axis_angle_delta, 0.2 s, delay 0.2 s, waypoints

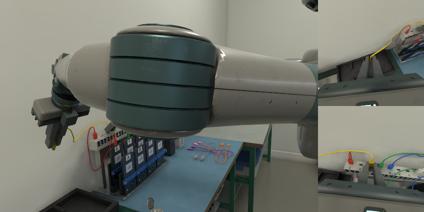R 849 70 261, 79 -1 -62, -1 -100 0, 16. L 737 427 344, 63 -14 -76, -21 -98 0, 12. Base. Camera 158 819 566, 49 -85 -21, -87 -49 -5

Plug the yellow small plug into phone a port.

right position: -0.1 -0.1 -1.3; rotation: 0.52 0.80 0.29 0.1; gripper: 0.0
left position: 0.1 -0.1 -0.1; rotation: 0.09 0.63 0.77 0.4; gripper: 0.0
base: 0.0 0.1 0.0
